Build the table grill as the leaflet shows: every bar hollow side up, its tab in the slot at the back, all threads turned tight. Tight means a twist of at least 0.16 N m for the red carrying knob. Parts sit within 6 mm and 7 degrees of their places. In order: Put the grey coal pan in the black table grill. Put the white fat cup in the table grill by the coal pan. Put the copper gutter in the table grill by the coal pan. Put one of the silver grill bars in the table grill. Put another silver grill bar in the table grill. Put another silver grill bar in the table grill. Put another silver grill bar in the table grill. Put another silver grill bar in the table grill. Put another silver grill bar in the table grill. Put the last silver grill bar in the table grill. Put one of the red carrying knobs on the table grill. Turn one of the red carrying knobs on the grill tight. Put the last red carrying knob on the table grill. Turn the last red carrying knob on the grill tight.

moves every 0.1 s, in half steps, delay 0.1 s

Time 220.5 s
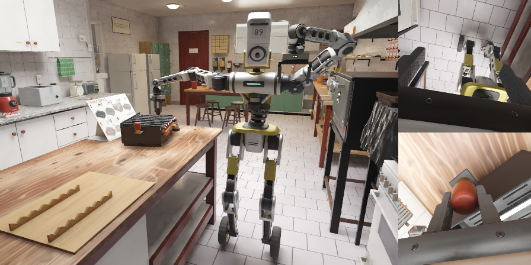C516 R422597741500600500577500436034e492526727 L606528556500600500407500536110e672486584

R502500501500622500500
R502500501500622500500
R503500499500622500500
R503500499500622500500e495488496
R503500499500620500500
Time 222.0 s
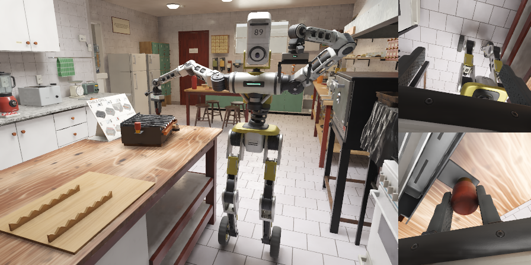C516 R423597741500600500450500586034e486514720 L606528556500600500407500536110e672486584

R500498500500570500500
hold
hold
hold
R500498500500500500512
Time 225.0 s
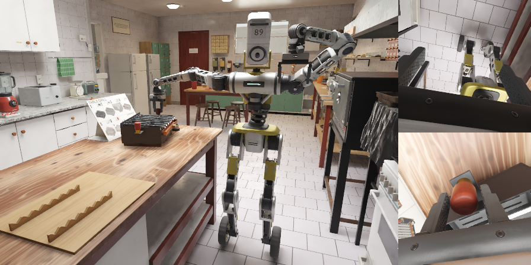C516 R423597741500600500599500484046e492528727 L607528556500600500407500536110e672486584

R500500500502382501500
R500500500502382501500
R500500500501382498500
R500500500501382498500e497512501
R500500500500408500460
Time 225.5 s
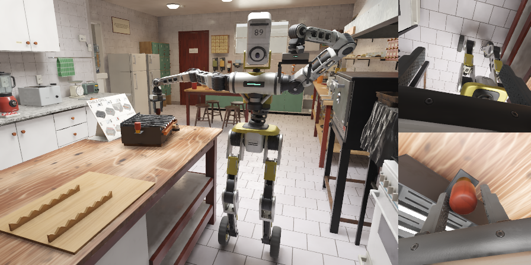C516 R423597741500600500558500581046e493530728 L607528556500600500407500536110e672486584

R500500500500454500460
R500500500500488500465
hold
hold
hold
R500500500500550500500
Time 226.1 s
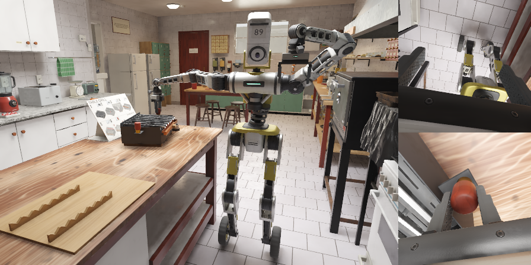C516 R423597741499600500541500591034e493531728 L607528556500600500407500536110e672486584

R500500500500598500500
R500500500500616500500e498498499
R502500501500618500500
R501500503500620500500
R501500503500618500500
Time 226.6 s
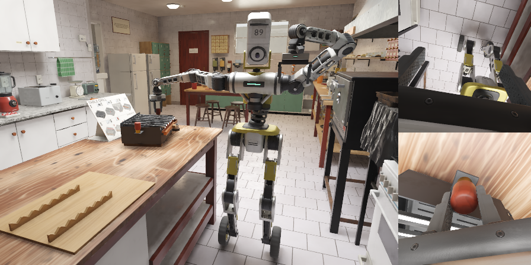C516 R423597741500600500597500524034e493529728 L606528556500600500407500536110e672486584

R502500501500618500500
R502500501500620500500e503494499
R502500501499620502500
R504500502499618502500
R504500502500618500500
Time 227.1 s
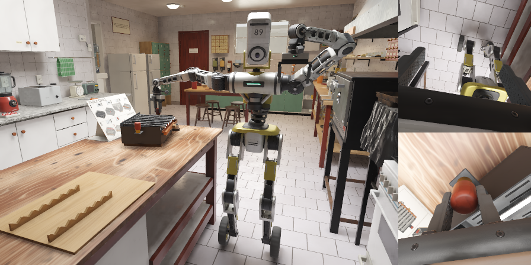C516 R422597741500600500573500431034e492527727 L606528556500600500407500536110e672486584

R504500502500618500500
R504500502500618500500
R504500500499618497500e495492496
R504500500499618497500
R504500500498618499500
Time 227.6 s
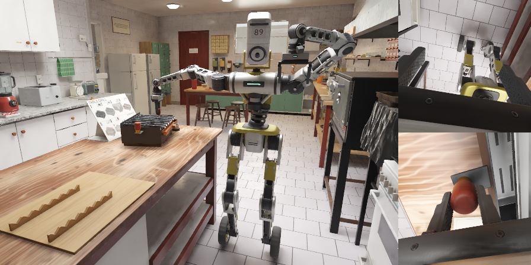C516 R422597741499600501461500408034e491523726 L606528556500600500407500536110e672486584

R503500499498620499500
R503500499498620499500
R503500499498618499500e496490494
R503498499500618500500
R503498499499618502500
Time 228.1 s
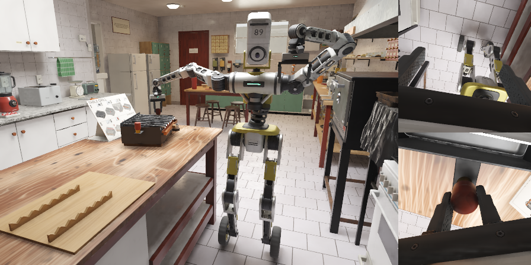C516 R423597742500600501401500483034e489520724 L606528556500600500407500536110e672486584

R501498498499618502500
R501498498500618500500
R501498498500620500500e492486490
R501498498499620502500
R502500501499614502500
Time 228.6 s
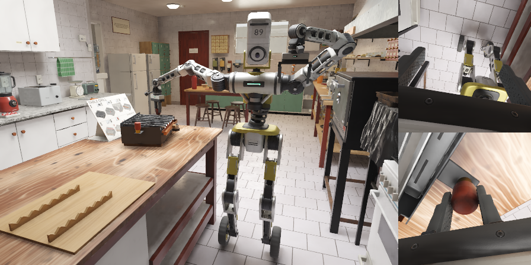C516 R423597741500600501449499586035e487514720 L606528556500600500407500536110e672485584

R502500501498572499500
R500500500498528499500
hold
hold
R500500500500502500512
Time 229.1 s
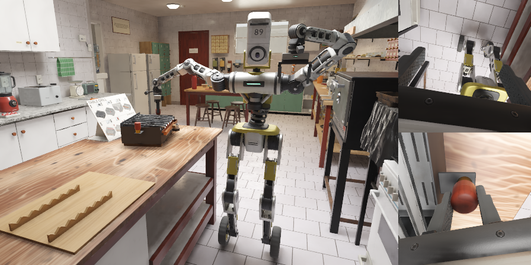C516 R423597741500600500488500599034e485513719 L607528556500600500407500536110e672486584

hold
hold
hold
R500496500
R500470500
